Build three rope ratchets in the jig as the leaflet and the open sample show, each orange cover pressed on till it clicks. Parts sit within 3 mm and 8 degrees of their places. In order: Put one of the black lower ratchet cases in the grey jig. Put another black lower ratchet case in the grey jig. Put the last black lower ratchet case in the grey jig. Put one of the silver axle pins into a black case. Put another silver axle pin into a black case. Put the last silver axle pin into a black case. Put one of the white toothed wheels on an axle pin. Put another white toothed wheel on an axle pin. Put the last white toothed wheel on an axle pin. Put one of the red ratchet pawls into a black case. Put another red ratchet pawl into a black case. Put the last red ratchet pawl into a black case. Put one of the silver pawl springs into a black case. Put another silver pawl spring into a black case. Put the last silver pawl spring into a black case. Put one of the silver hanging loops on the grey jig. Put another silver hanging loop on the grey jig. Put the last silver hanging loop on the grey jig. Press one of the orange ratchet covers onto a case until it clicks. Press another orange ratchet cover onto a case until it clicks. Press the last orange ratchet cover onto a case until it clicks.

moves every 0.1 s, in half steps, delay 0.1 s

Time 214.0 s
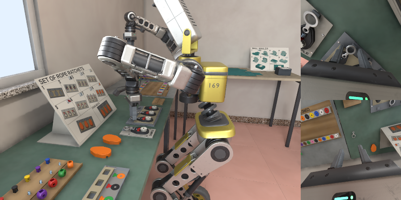C519 R469533584500600500478500402044e530507609 L477603487500600500469500595044e467516424

R500502500500498500500 L500498500
R498512499500486500500 L500486500
R494526499500468500500 L499468497
R489548499500442500500 L496450491
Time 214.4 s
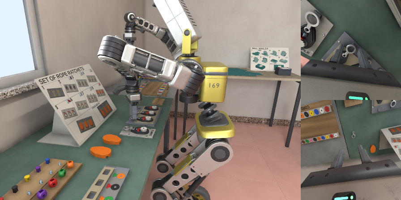C519 R469534584500600500485500401044e530508609 L477601487500600500469500595044e467516423

R488566498500420500500 L490434481
R488578498500406500500e498534515 L481420460
R486580497500402500500e498530512 L472414439
R486582497500400500500e496532511 L468414425
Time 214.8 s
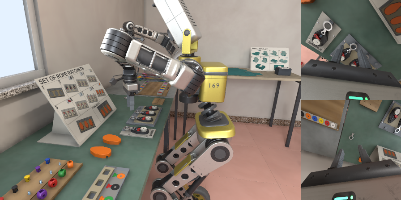C519 R466549583500600500543500410044e529514612 L474586481500600500469500595044e472510414

R486582497500400500500e494532510 L465418419
R486582497500400500500 L462422417
R486580497500400500500 L461424414
R485582498500400500500 L459426413
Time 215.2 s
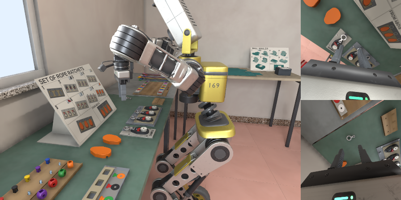C519 R463566583500600501592500462044e527521614 L467569464500600501469499595044e483509396

R485582498500404500500 L459426413e545504452
R486582497500408500500 L459426413
R488584498500414500500 L460426411
R490588497498424499500e487522499 L460428411
